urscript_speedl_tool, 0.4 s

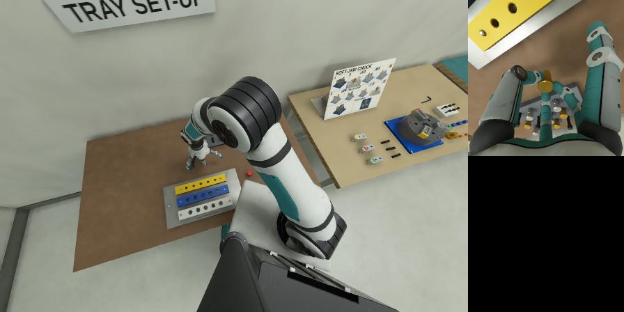R -170 788 341, 0 100 0, -39 -1 92, 21, tips 0 -18 145, 94 -31 143, 11 14 145, -11 16 145, -98 -32 141. Base. Head 18 66. Camera 875, 0 91 41, 100 0 0

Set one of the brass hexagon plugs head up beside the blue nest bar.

speedl(in_tool([-0.012, -0.240, 0.000, 0.00, -0.01, -0.15]), a=5)
rq_move(245)
set_thumb([0.000, 0.000, 0.000])
set_index([-0.007, 0.004, 0.003])
set_middle([0.000, 0.000, 0.000])
set_ring([0.000, 0.000, 0.000])
set_little([0.000, 0.000, 0.000])
set_base([0.000, 0.000, 0.000])
set_head([0.00, 0.00])
